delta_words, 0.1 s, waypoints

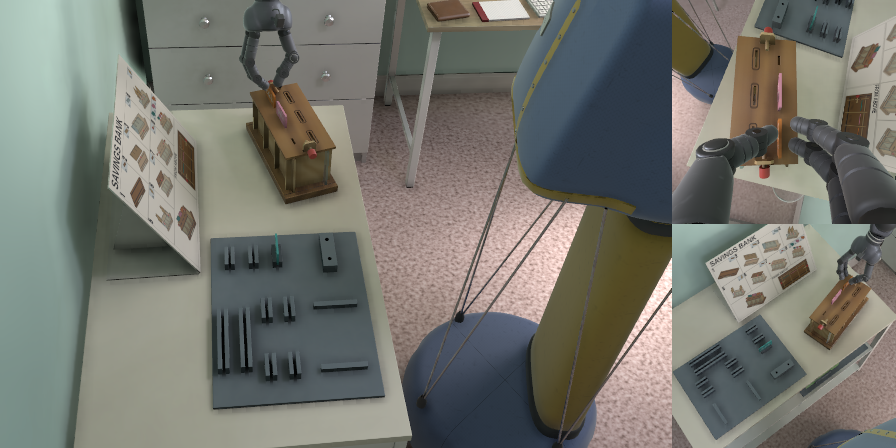R -86 1116 1505, 6 91 -41, -94 -9 -33, 14, tips 0 -19 177, 15 17 178, -15 17 178. Camera 2110, 4 73 69, 100 -6 0

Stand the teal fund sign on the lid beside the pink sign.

R right 1 up 17 near 53 tipnear 4 cw 3 tipleft 3t500500500i500500500m500500500
